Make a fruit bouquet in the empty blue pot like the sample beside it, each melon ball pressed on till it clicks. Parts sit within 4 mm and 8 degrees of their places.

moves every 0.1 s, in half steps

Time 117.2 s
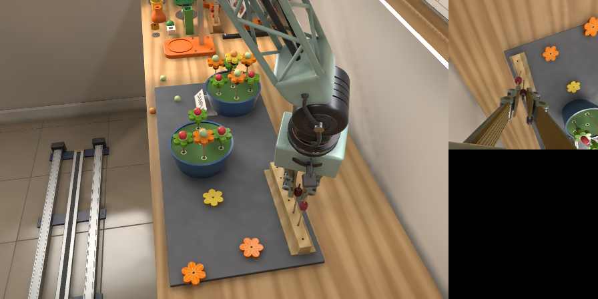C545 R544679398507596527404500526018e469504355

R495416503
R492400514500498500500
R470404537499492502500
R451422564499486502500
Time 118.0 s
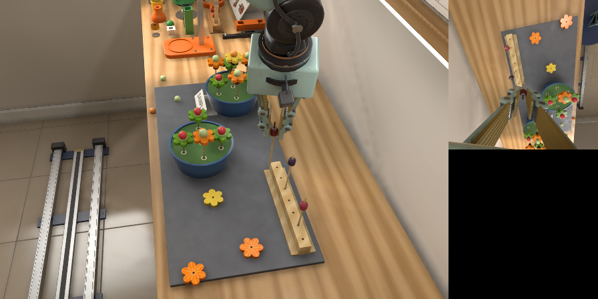C545 R527650421504596526401501511017e446487361

R425470599503480503500
R427472598503480503500
R425474599502478504500
R424480598502478504500
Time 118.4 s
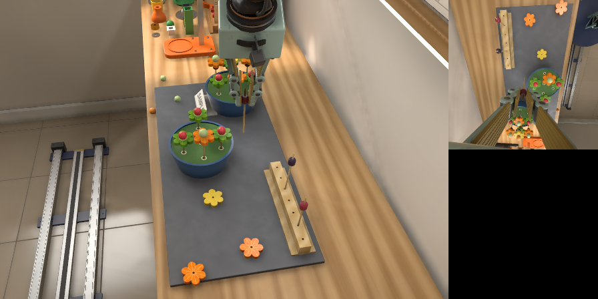C545 R513645439501596526400501499017e436485370

R430502593503480503500
R436528582503484503500
R457566560505488504500
R475590534505492504500
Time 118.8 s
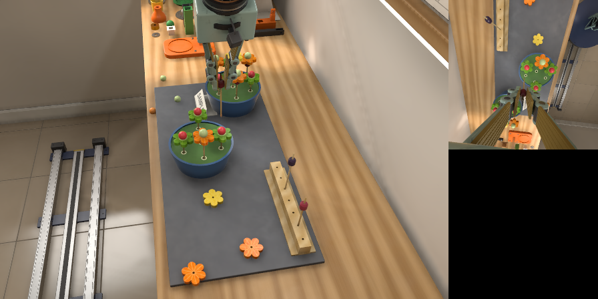C545 R499647457497597525401501486017e434488381

R492588514
R496564502
R498532499501500498500
hold
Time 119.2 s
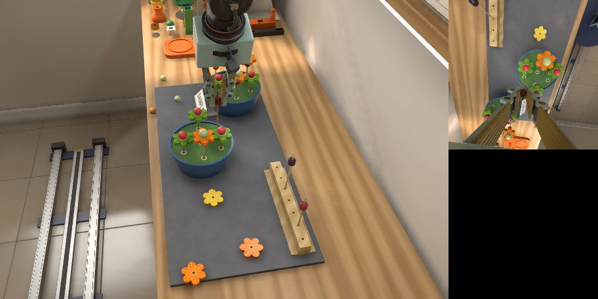C545 R497663460495596527401500483017e440494386

hold
R500502500
R500502500
hold
